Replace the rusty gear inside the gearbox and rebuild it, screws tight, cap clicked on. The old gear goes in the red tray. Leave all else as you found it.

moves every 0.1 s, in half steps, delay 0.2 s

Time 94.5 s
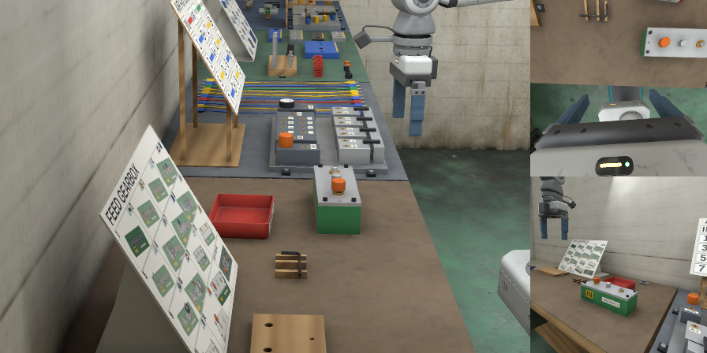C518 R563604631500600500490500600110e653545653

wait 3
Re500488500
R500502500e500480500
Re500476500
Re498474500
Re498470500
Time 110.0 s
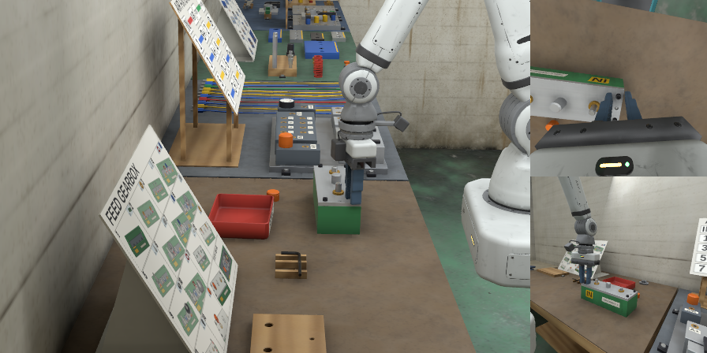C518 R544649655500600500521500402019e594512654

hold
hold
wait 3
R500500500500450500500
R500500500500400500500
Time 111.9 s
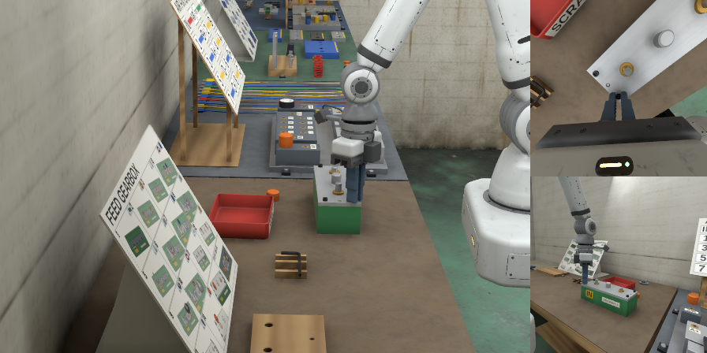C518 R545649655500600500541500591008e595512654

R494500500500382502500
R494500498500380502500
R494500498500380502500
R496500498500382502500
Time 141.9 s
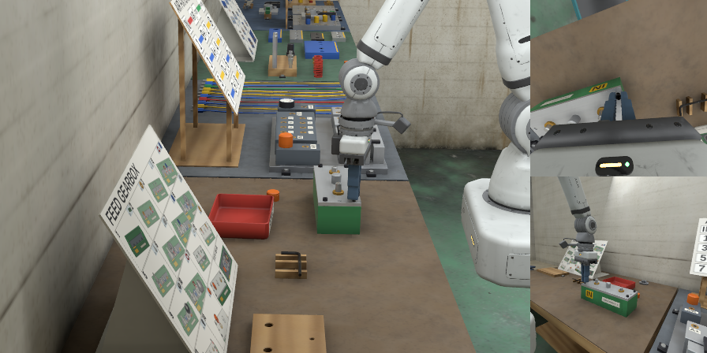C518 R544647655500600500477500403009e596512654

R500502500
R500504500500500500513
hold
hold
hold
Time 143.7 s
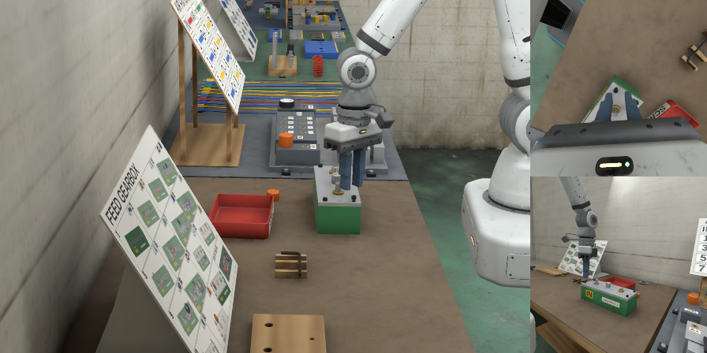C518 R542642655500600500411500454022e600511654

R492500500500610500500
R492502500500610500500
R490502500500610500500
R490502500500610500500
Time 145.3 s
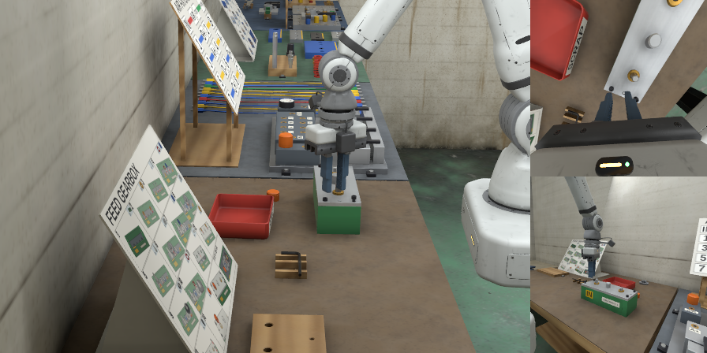C518 R534643655500600500596500528022e592513654

R490504500500610502500
R492504500500610500500
R492504500500610500500
R492502500500602500500
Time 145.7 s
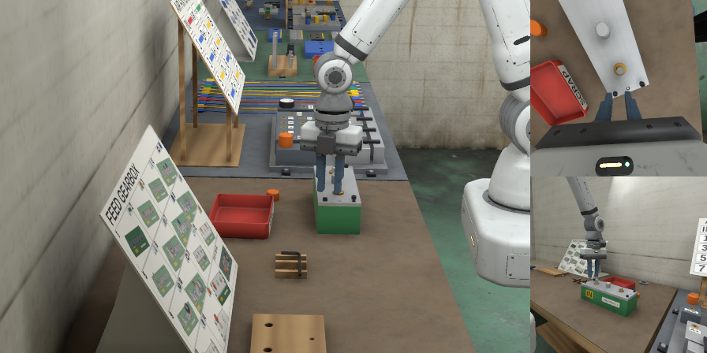C518 R531644655500600500585500448022e590514655

R494502500500590500500
R496502500500562500500
R498502500500532500500
R500500500500512500500
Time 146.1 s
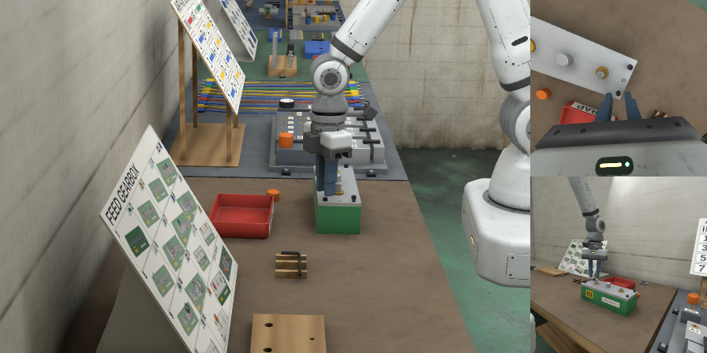C518 R530645655500600500530500405022e588515655

R500500500
hold
hold
hold
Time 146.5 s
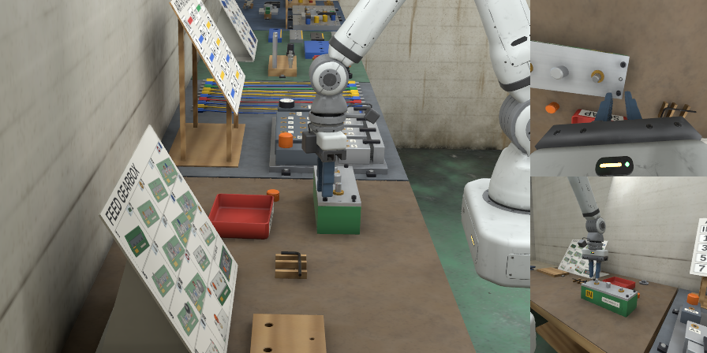C518 R530645655500600500522500402022e588515655

R500502500
R500506500
R500512500
R500516500
R500514500
R500508500
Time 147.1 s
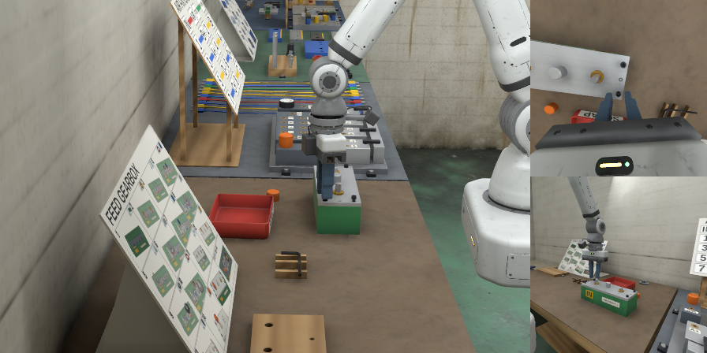C518 R530647655500600500522500402022e586515655

hold
R500500500
R500500500500500500478
hold
hold
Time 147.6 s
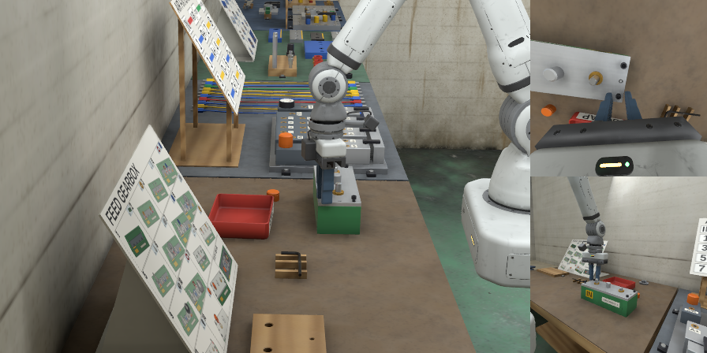C518 R530649655500600500522500402022e585516655

hold
hold
hold
hold
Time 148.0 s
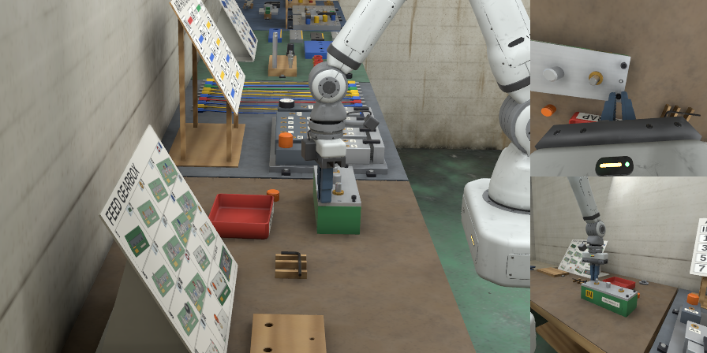C518 R530649655501600500522500402008e585516655

hold
R500500500500452502500
R500500500500402502500
R500500500500382500500
R500500500500382500500
R500500500500382500500
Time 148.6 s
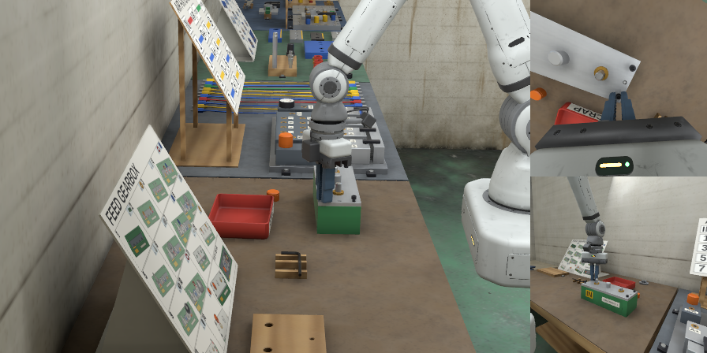C518 R530649655500600500564500423008e585516655

R498500502500382500500
R498500502500380500500
R498500502500380500500
R496500502500382502500
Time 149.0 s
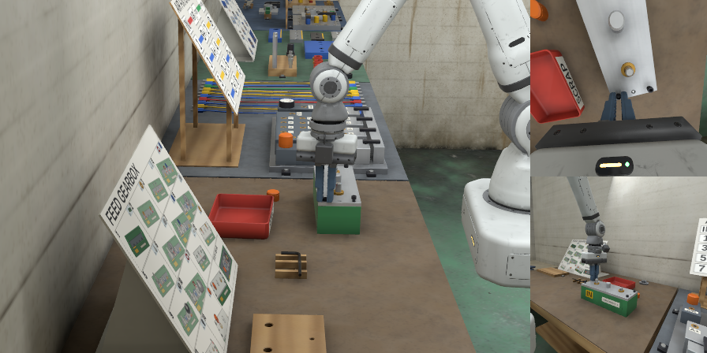C518 R530649655500600500600500501008e585516655

R496500502500382502500
R494500502500382502500
R494500502500382502500
R494500500500380502500
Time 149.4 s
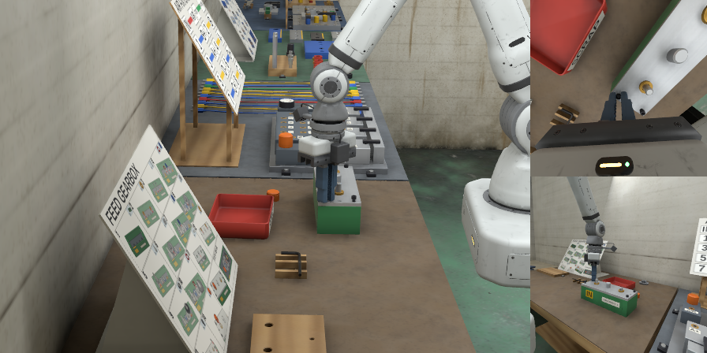C518 R530649655501600500561500579008e585516655

R494500500500380502500
R494500498500382502500
R494500498500382502500
R494500498500382502500
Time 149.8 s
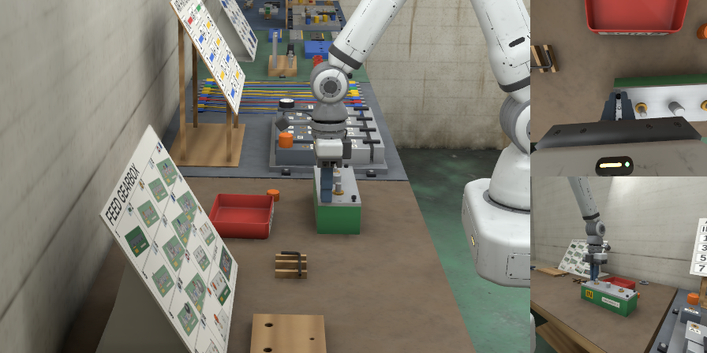C518 R531649656501600500476500597008e585516655

R494500496500382502500
R494500496498380502500
R494500496498380502500
R496500496500382502500
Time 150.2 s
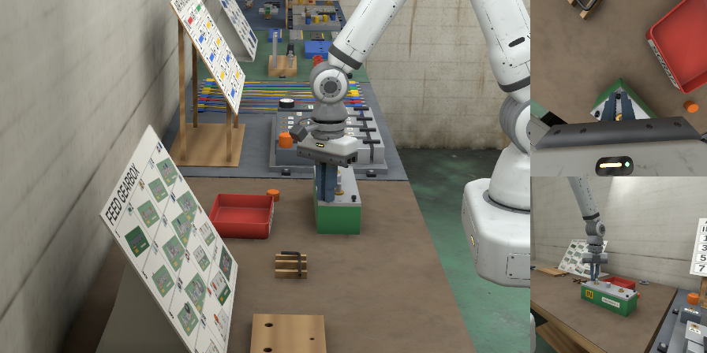C518 R530649656501600501409500542008e585516655

R496500496500382500500
R498500496498382500500
R498500496498382500500
R498500496498380500500
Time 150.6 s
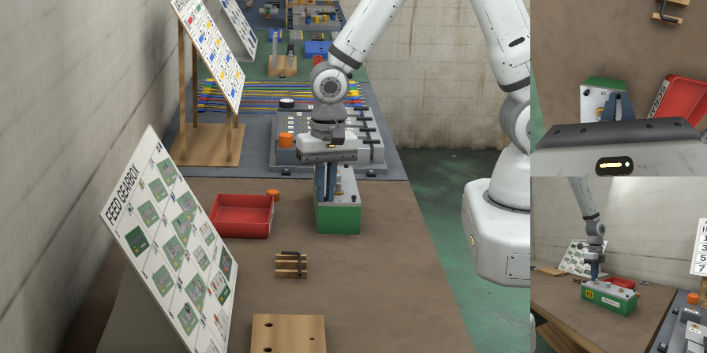C518 R530649656501600501410501456008e585516655

R500500496500388500500
R500500496500432502500
R500500498498476500500
hold
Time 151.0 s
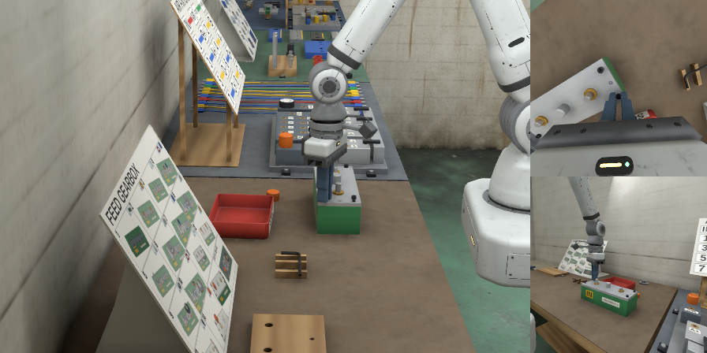C518 R530649656500600501472501404008e586516654

hold
R500500498500550500510
R500500498500600500507
R500500498500620500500
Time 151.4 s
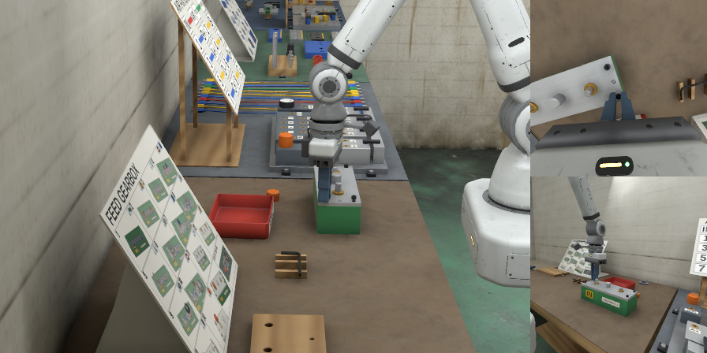C518 R530649656500600500472500404008e585516655

R500500496500620500500
R500500500500620500500
R500500500500620500500
R500500500500618500500
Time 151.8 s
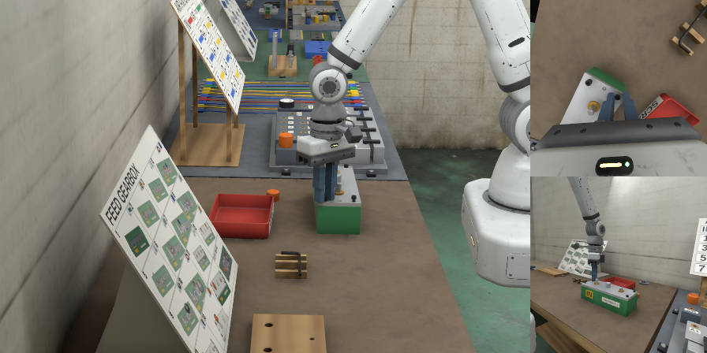C518 R530649655500600500408500460015e585516655

R500500500500618500500
R500500500500618500500
R500498500500618500500
R500498500500618500500
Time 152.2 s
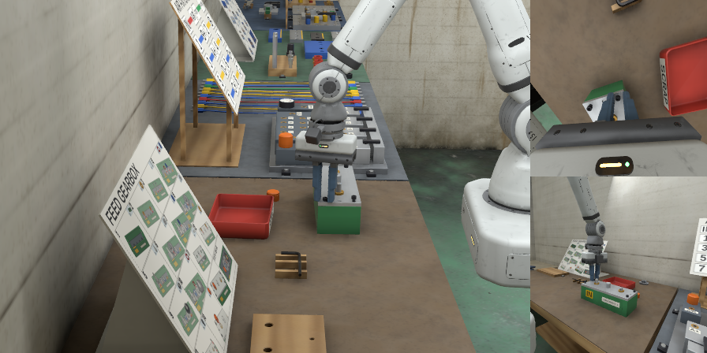C518 R530649655500600500412500547015e585516655

R500500500500620500500
R500500500500620500500
R500500500500618500500
R500500500500618500500
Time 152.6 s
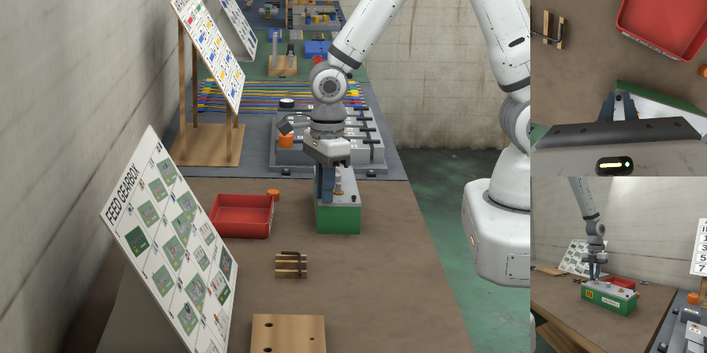C518 R530649655500600500482500598015e585516654

R500500500500618500500
R500500500500618500500
R502500500500620500500
R502500500500620500500
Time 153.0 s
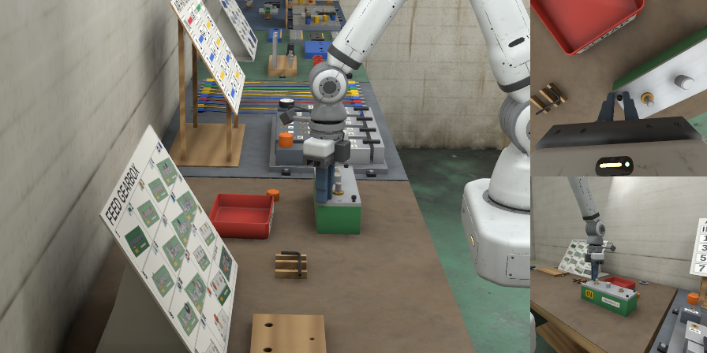C518 R530649655500600500565500576015e585516654

R500498500500618500500
R500498500500618502500
R500500500500618502500
R500500500500618500500
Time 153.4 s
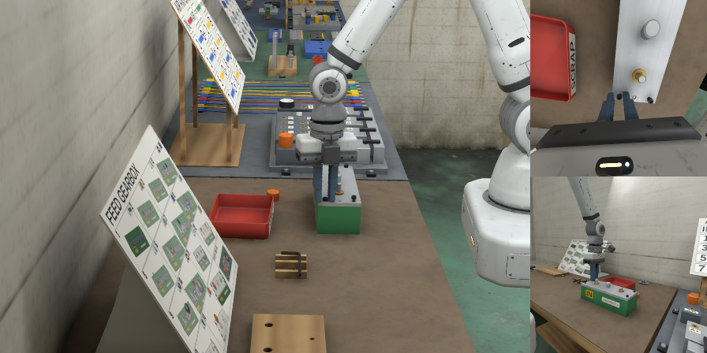C518 R530649655500600500600500496015e586516654

R500500500500620500500
R500500500500620500500
R500500500500602500484
R500500500500518500500
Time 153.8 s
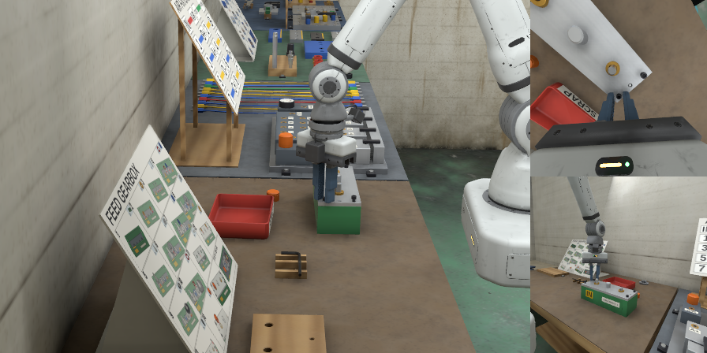C518 R530649655500600500559500419015e585516654

R500500500500430500500
R500498500500390500500
R500498500500382500500
R500498502500380500500
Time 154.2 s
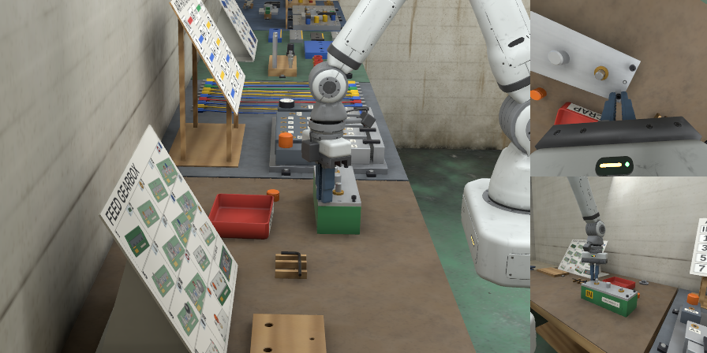C518 R530649655500600500563500422008e585516654

R498498502500380500500
R498498502500382500500
R498498502500382500500
R496498502500380500500
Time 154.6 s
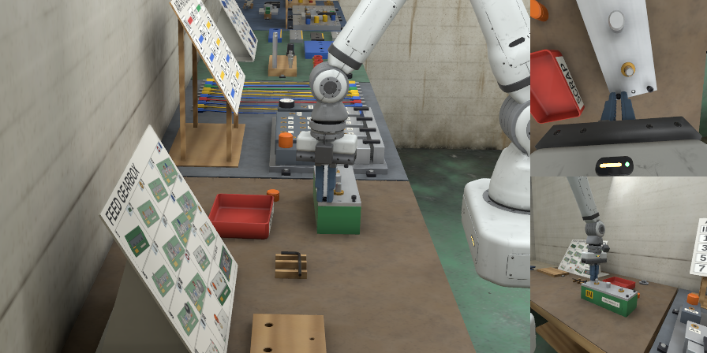C518 R530649655500600500600500501008e585516654

R496498502500380502500
R494498502500382502500
R494498502500382502500
R494498500500382502500
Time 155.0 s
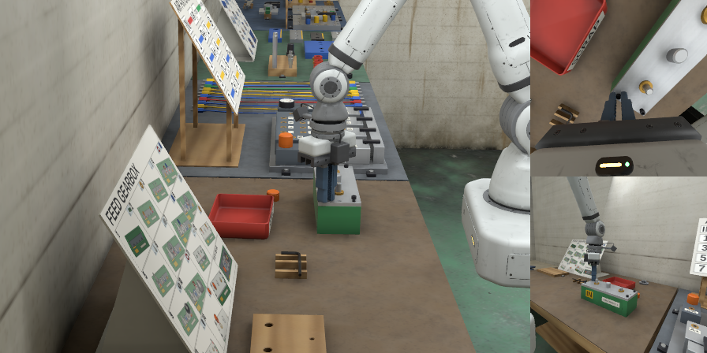C518 R531649655500600500561500579008e586516655

R494498500500382502500
R492498498500382502500
R492498498500380502500
R494498498500380502500
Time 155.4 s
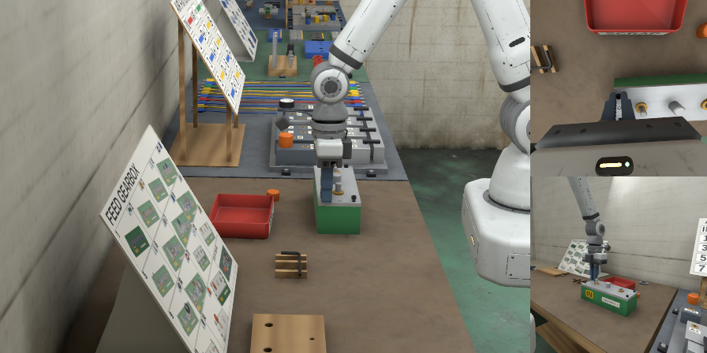C518 R531649656501600500477500597008e586516655

R494498496498382502500
R494498496498382502500
R494498496500382502500
R496498494500380500500
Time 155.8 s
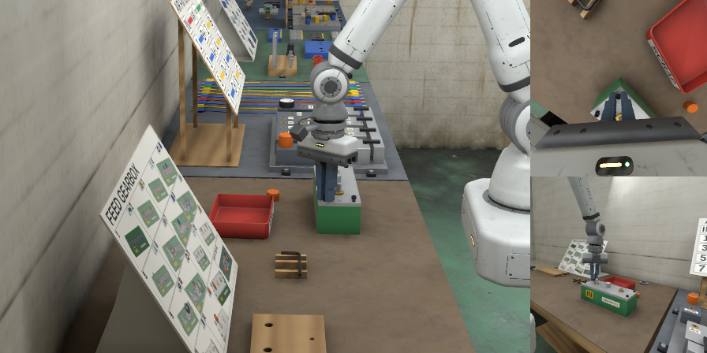C518 R530649656501600500410500543008e586516655

R496498494498380500500
R498498494498382500500
R498498494498382502500
R498498496498382500500
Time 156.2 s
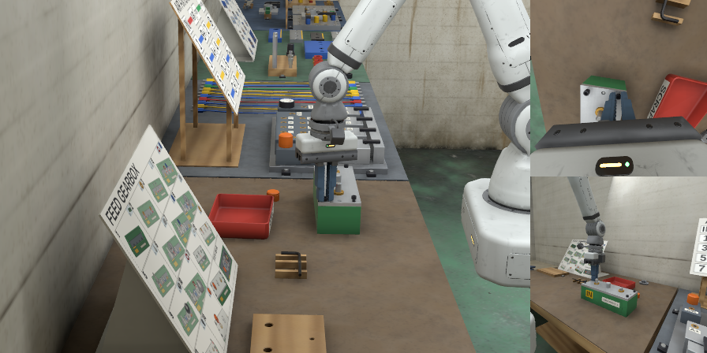C518 R530649656501600501410501456008e585516655

R500498496498390500500
R500498496498430500500
hold
R500500498500496500500
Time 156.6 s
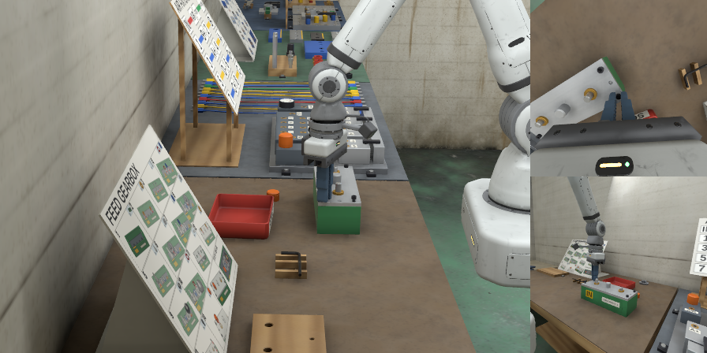C518 R530649656500600500472500404008e585516655

hold
hold
R500500498500552500510
R500500498500602500508
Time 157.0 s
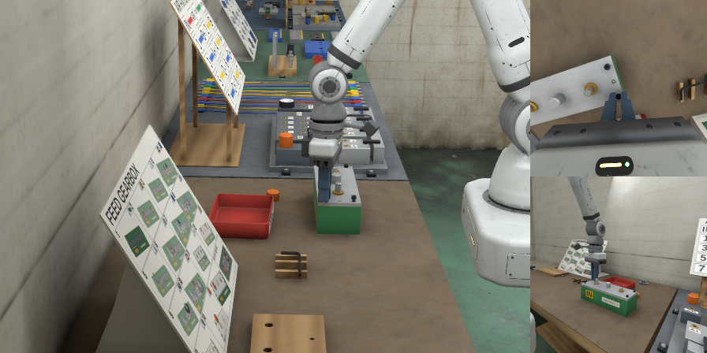C518 R530649656500600500477500403008e585516655

R500498498500618502500
R500498500500618502500
R502500500500620500500
R500500500498620500500
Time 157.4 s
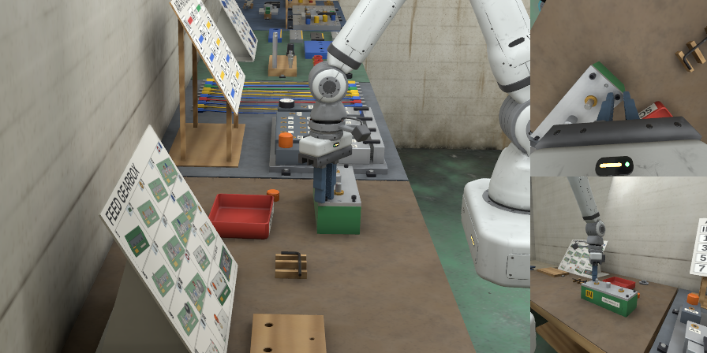C518 R530648655500600500419500441016e586516654

R500500500500618500500
R500500500500618500500
R500500498500618500500
R500500500500618500500
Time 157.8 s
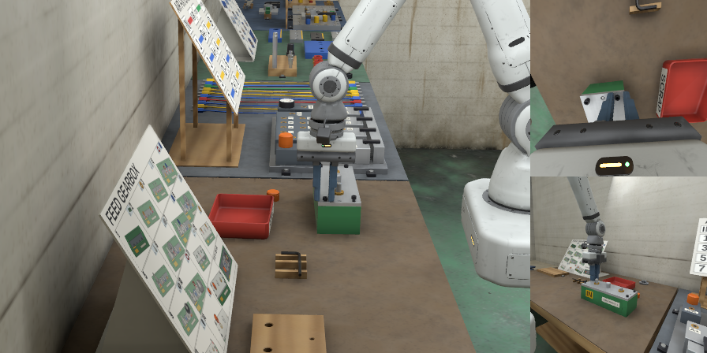C518 R530649655500600500404500526016e586516654

R500500500500620500500
R500500500500620500500
R500498500498618500500
R500498500498618500500
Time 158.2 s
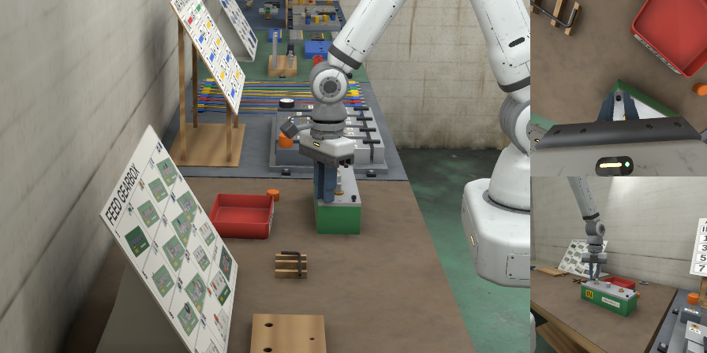C518 R530649655500600500461500592016e585516654

R502500500500618500500
R500500500500618500500
R500500500500620500500
R500500500500620500500
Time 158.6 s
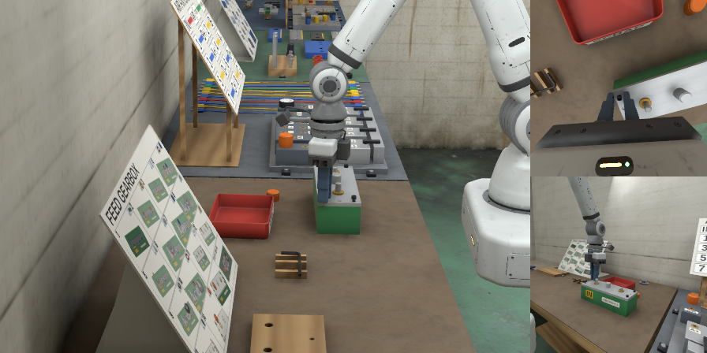C518 R530649655500600500547500588016e586516655

R500500500500618500500
R500500500500618500500
R500500500500618500500
R500498500500618500500
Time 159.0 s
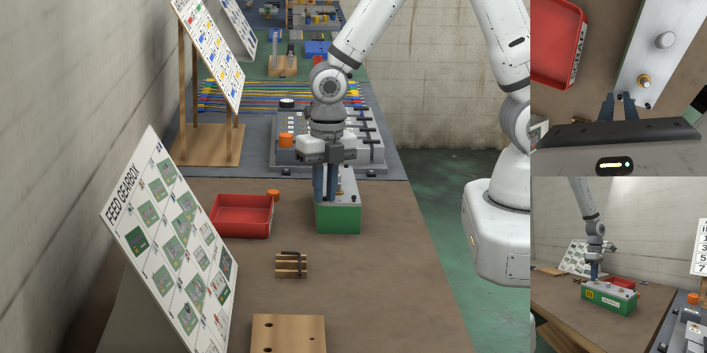C518 R530649655500600500598500518016e585516654

R500498500500618500500
R500500500500620502500
R500500500500620500500
R500500500500602500484
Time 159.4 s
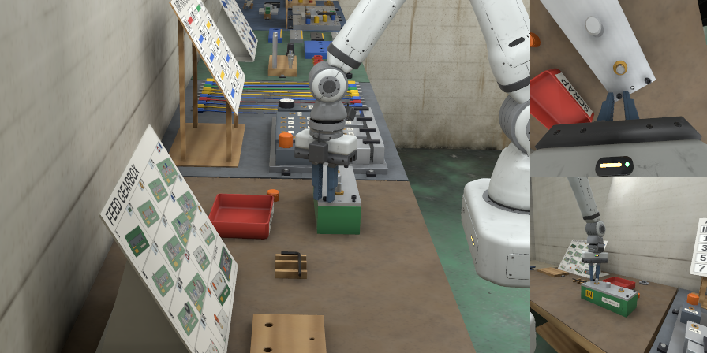C518 R530648655500600500576500435016e586516654

R500500500500518500500
R502500500500430500500
R500498500500390500500
R500498500500382500500
